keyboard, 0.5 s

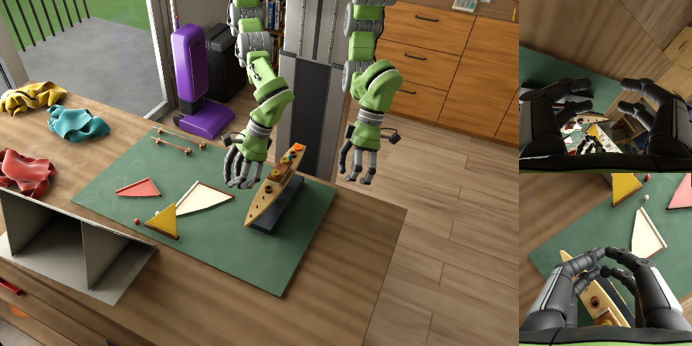R -55 761 768, -37 91 -21, -50 -1 87, 0, tips 18 -7 146, 18 6 146, -18 14 146, -18 -15 146. L 239 735 752, -20 90 -38, 9 -37 -92, 37, tips 19 27 131, 18 -26 131, -18 -26 131, -18 26 131. Base. Camera 935, 1 69 72, 100 -1 0

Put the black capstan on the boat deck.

R> d54 f20 s11 q2 L> x1
